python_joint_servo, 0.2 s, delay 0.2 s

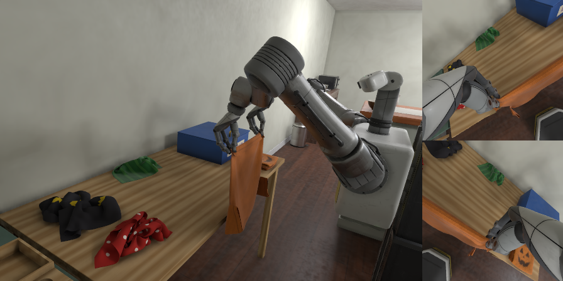R joints 99 64 -70 106 -84 90 -117, 513 -136 1075, -35 -1 -94, 94 1 -35, 0, tips 17 41 134, 25 55 135, 6 53 136, -11 51 132. L joints 133 67 -112 130 106 -63 79, 511 151 1075, -35 0 -94, -94 -1 34, 0, tips 17 -41 135, 26 -57 136, 5 -55 136, -11 -52 132. Torso joints 628. Base. Camera 85 1065 1426, 47 -83 -31, -86 -51 7
right.servo_j([1.720, 1.118, -1.222, 1.852, -1.462, 1.577, -2.036])
right.gripper.move(0.000)
right.move_thumb(0.017, 0.041, 0.134)
right.move_index(0.025, 0.055, 0.135)
right.move_middle(0.006, 0.053, 0.136)
right.move_ring(-0.011, 0.051, 0.132)
left.servo_j([2.326, 1.176, -1.955, 2.265, 1.848, -1.098, 1.384])
left.gripper.move(0.000)
left.move_thumb(0.017, -0.041, 0.135)
left.move_index(0.026, -0.057, 0.136)
left.move_middle(0.005, -0.055, 0.136)
left.move_ring(-0.011, -0.052, 0.132)
torso.move(0.628)
base.move(0.000, 0.000, 0.000)

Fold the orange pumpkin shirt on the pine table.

right.servo_j([1.643, 1.059, -1.259, 1.743, -1.552, 1.505, -2.110])
right.move_thumb(0.023, 0.084, 0.110)
right.move_index(0.019, 0.031, 0.123)
right.move_middle(0.005, 0.038, 0.127)
left.servo_j([2.199, 1.100, -1.988, 2.166, 1.735, -1.024, 1.375])
left.move_thumb(0.023, -0.086, 0.110)
left.move_index(0.019, -0.031, 0.123)
left.move_middle(0.006, -0.039, 0.127)
